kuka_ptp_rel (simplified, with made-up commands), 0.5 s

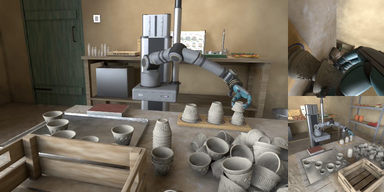R joints -42 69 50 71 57 -74 -134, 412 493 103, 73 -41 -55, 51 86 3, 39, tips 12 12 105, 18 64 105, 3 62 106. Torso joints 243. Base. Camera 1384 247 379, -95 -21 -25, -22 98 0

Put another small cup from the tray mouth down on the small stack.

PTP_REL {A1 -1.72, A2 3.54, A3 -2.01, A4 -2.79, A5 -1.42, A6 1.15, A7 1.85}
GRIP(24.3)
